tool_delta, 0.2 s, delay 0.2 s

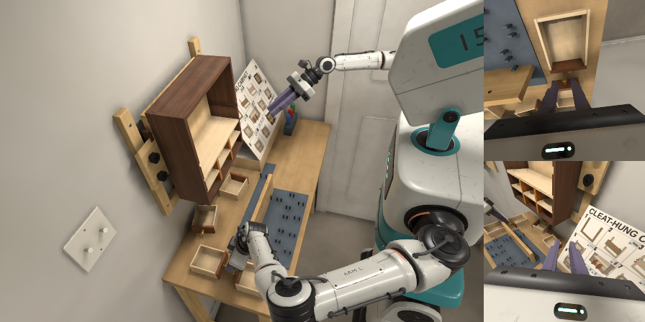R 38 732 1002, -81 53 -26, -31 0 95, 24. L -146 980 496, -38 91 14, -34 0 -94, 32. Base. Camera 1040, -8 70 71, 99 11 0

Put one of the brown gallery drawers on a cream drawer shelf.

L500499517 B500500500
